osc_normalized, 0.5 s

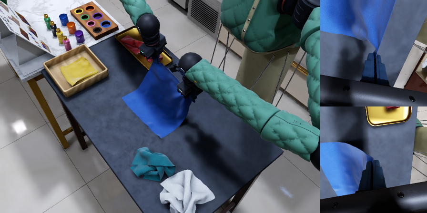R 529 -90 168, -17 -2 -99, -96 -22 17, 2. L 502 156 159, -17 -2 -99, -98 -11 17, 2. Base. Camera 992 712 1104, -30 -50 -81, -86 51 0

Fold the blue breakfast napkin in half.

[-0.128, -0.014, -0.112, 0.001, 0.049, 0.027, 0.99, -0.128, -0.017, -0.115, -0.001, 0.049, -0.002, 1.00, 0.000, 0.000, 0.000]
